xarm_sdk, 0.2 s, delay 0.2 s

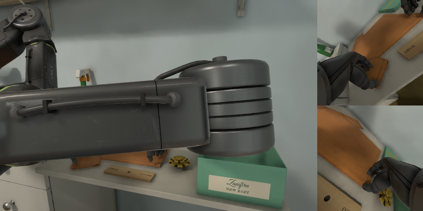R 489 -153 34, 0 0 -100, 93 36 0, 26, tips 13 20 105, 17 58 105, 4 59 105, -10 59 102, -23 61 92. L 347 28 34, 0 0 -100, -94 -35 0, 36, tips 13 -15 104, 18 -63 105, 4 -64 106, -10 -65 102, -23 -66 92. Base. Camera 58 -526 326, 76 61 -22, 62 -78 -2
right.set_servo_cartesian([489.1, -153.3, 34.3, 179.9, 0.0, 110.8])
right.set_gripper_position(270)
right.move_thumb(12.8, 20.2, 104.6)
right.move_index(17.2, 58.0, 105.4)
right.move_middle(3.6, 58.8, 105.2)
right.move_ring(-10.2, 59.4, 102.2)
right.move_little(-22.9, 60.8, 91.8)
left.set_servo_cartesian([347.3, 27.7, 34.3, -180.0, 0.0, -69.6])
left.set_gripper_position(377)
left.move_thumb(12.6, -15.2, 104.4)
left.move_index(17.6, -63.5, 105.2)
left.move_middle(3.5, -63.5, 105.5)
left.move_ring(-10.2, -64.6, 102.1)
left.move_little(-23.3, -65.8, 91.6)
base.move(0.0, 0.0, 0.0)

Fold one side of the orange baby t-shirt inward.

right.set_servo_cartesian([489.2, -153.5, 30.4, 179.9, 0.0, 110.8])
right.set_gripper_position(275)
right.move_thumb(13.0, 20.4, 104.6)
right.move_index(17.2, 58.2, 105.4)
right.move_middle(3.6, 58.9, 105.1)
right.move_ring(-10.3, 59.9, 102.2)
right.move_little(-22.8, 60.7, 91.8)
left.set_servo_cartesian([346.2, 30.5, 30.8, -180.0, 0.0, -69.6])
left.set_gripper_position(375)
left.move_thumb(12.7, -14.8, 104.4)
left.move_index(17.5, -63.7, 105.2)
left.move_middle(3.6, -64.2, 105.1)
left.move_ring(-10.3, -65.3, 102.1)
left.move_little(-23.2, -66.5, 91.6)
base.move(0.2, 0.0, 0.0)
